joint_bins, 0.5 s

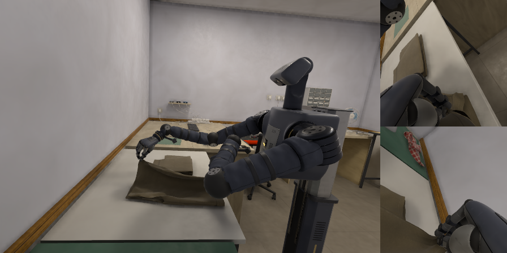R joints 56 23 -33 60 75 -55 -61, 745 -155 143, 41 14 -90, 41 85 32, 0, tips 13 44 124, 22 53 126, 1 51 127, -13 47 122, -28 49 109. L joints 65 8 -88 122 42 -85 33, 318 -105 98, 15 20 -97, -30 94 15, 0, tips 10 -52 120, 21 -56 126, 4 -59 128, -13 -47 122, -28 -49 109. Torso joints 690. Base. Camera 452 770 532, 3 -98 -20, -100 -5 6

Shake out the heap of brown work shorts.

115 128 144 102 153 135 78 0 128 128 128 128 128 128 128 128 128 128 128 128 128 128 128 128 110 116 101 130 131 112 0 128 128 128 128 128 128 128 128 128 128 128 128 128 128 128 128 128 128 128
